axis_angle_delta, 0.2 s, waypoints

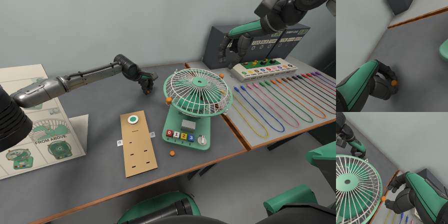R 472 -355 239, 0 0 -100, 99 15 0, 26, tips 15 27 125, 23 68 125, 6 67 126, -10 40 66, -21 39 59. L 643 -90 17, 0 0 -100, -78 62 0, 11, tips 15 -33 124, 24 -59 126, 6 -58 125, -10 -40 65, -21 -39 59. Base. Camera 154 -26 446, 59 -23 -77, -30 -95 5

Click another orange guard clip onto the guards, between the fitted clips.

right position: -0.1 -0.1 -0.1; gripper: 2.5; thumb: 0.0 0.0 0.0; index: 0.0 0.0 0.0; middle: 0.0 0.0 0.0; ring: 0.0 0.0 0.0; little: 0.0 0.0 0.0
left position: 0.0 0.0 1.0; rotation: 0.17 -0.04 0.98 0.7; gripper: 0.0; thumb: 0.1 -0.7 -0.2; index: -0.1 0.5 -0.2; middle: 0.0 0.3 -0.2; ring: 0.0 0.0 -0.4; little: 0.1 0.0 -0.4
base: 0.0 0.0 0.0
